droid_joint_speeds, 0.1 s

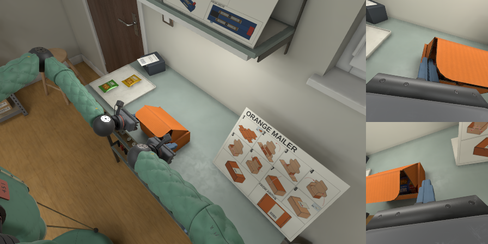R joints 103 51 -122 136 21 -68 107, 681 -160 131, 79 11 -60, 8 -99 -9, 0. L joints 74 42 -100 131 1 -88 98, 706 84 100, 92 0 -39, 1 -100 1, 2. Torso joints 693. Base. Camera 333 -595 948, 43 47 -77, 74 -68 0

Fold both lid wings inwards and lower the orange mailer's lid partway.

[0.46, 0.12, -0.11, -0.37, 1.30, 0.85, -0.84, 1.00, 0.01, -0.02, 0.00, 0.00, -0.01, -0.03, -0.01, 1.00, -0.011, 0.000, 0.000, 0.00]
